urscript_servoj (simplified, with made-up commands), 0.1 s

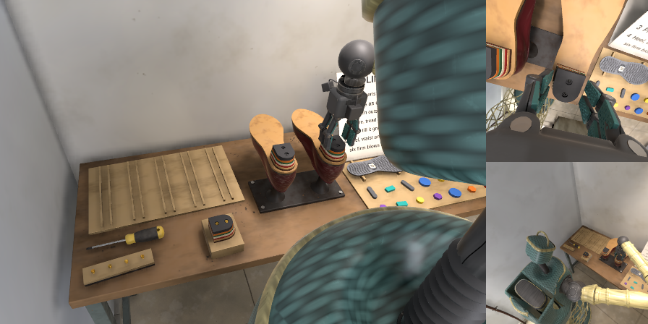R joints 122 71 62 124 -80 -87 -122, 582 -361 225, 0 0 -100, -14 -99 0, 59. Torso joints 638. Base. Camera 2 204 822, 66 -32 -67, -41 -91 3
servoj([2.1320, 1.2420, 1.0827, 2.1623, -1.3994, -1.5200, -2.1254])
rq_move(121)
set_torso([0.638])
set_base([0.000, 0.000, 0.0000])

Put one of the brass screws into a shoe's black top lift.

servoj([2.1561, 1.2241, 1.0949, 2.1589, -1.3671, -1.5396, -2.1131])
rq_move(203)
set_base([0.000, 0.000, 0.0002])
